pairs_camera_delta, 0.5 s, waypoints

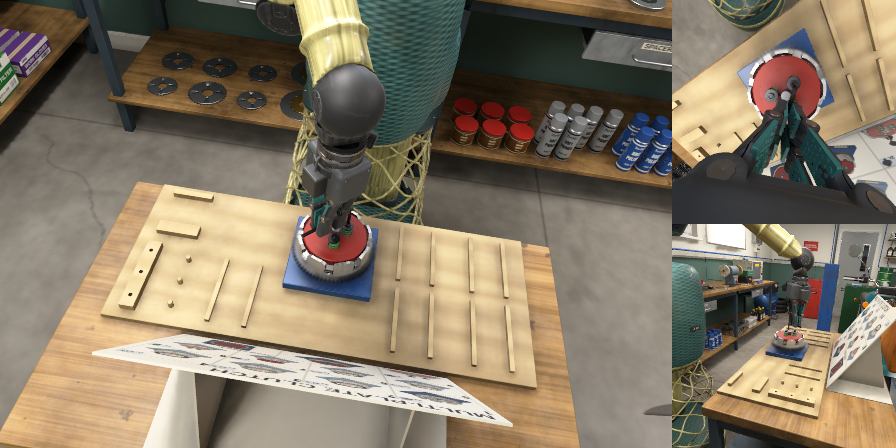R -11 -7 780, -11 60 79, 58 69 -44, 4. Camera 752, 8 -62 -78

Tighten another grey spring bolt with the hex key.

position x=-3 y=-4 z=+2 rotation rx=-0.6 ry=+4.6 rz=+5.9 grip=-4
